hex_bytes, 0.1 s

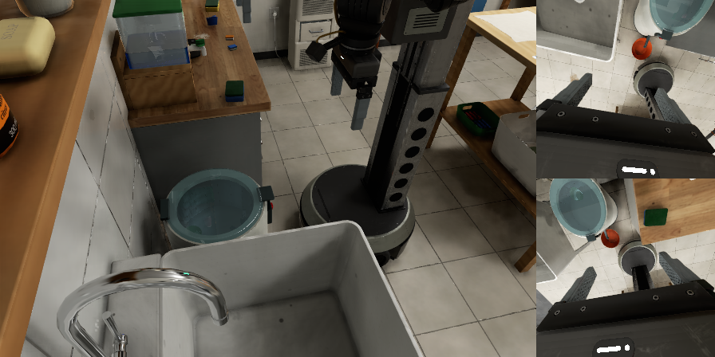R -70 386 1028, 0 100 0, -20 0 98, 110. L 153 421 618, 0 100 1, -20 -1 98, 110. Camera 1050, 0 71 70, 100 1 0

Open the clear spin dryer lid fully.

8008008008008008000007D07B283A7D080681D000
